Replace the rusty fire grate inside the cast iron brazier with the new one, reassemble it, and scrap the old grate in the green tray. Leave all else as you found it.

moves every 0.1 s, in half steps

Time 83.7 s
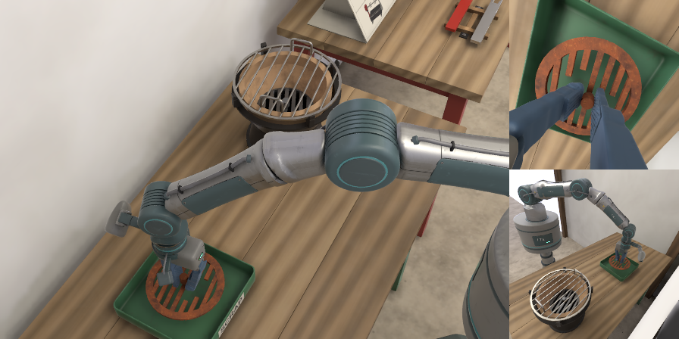C551 R454793410500600500407500537017e536680402

R503546500
R504530501
R504518501
R504506501
hold
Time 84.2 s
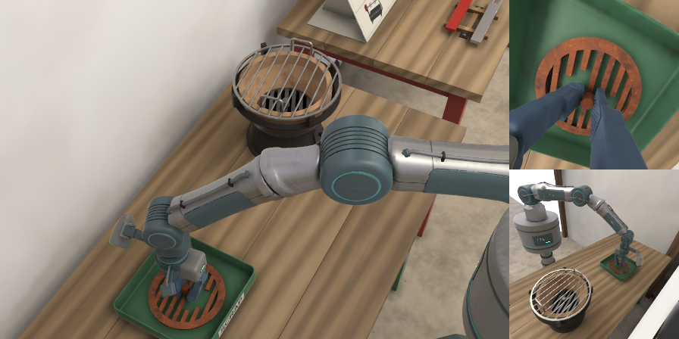C551 R454802410500600500407500537017e535687402

hold
hold
R504498499500500500515
hold
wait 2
R503496500
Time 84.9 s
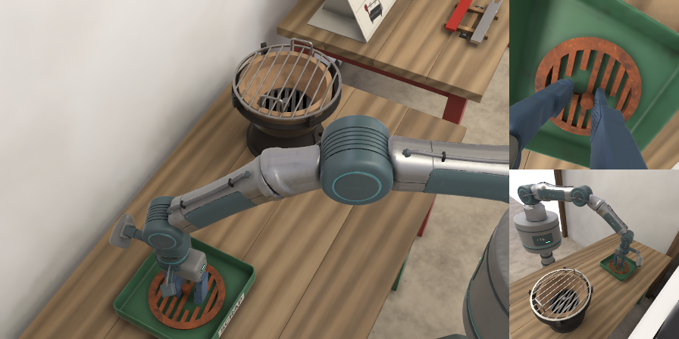C551 R454802410499600500407499537032e535687402

R501480501
R500460503
R501434501
R510418499
R524406496
